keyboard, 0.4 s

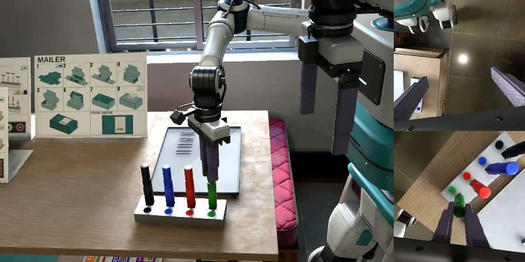R -11 669 922, -1 100 0, -47 0 88, 20. L 189 391 661, 0 100 0, 16 0 -99, 128. Base. Camera 1591, -3 51 86, 100 7 0

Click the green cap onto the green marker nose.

R> a1 f5 x20
